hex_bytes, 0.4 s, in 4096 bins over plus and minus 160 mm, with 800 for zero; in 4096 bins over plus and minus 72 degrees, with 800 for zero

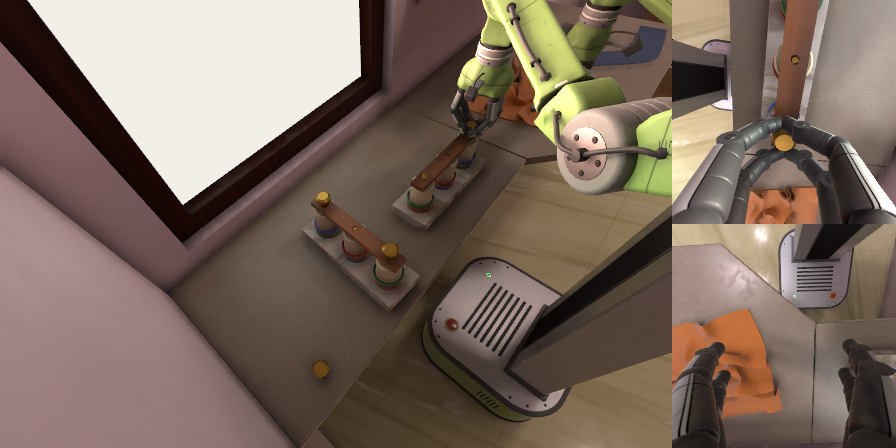R 467 465 667, 0 100 0, -69 0 -73, 126, tips 18 -74 147, 18 74 147, -18 74 147, -18 -74 147. L 254 472 581, 0 100 1, -80 0 60, 0, tips 20 2 144, 18 -6 145, -18 -4 145, -18 5 145. Base. Camera 603, -7 81 58, 100 9 0

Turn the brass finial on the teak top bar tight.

8048007FF8008008000008008008008008008008008008008008008008057FB8028107FFCF2FFF800800800800800800800800800800800800800800800
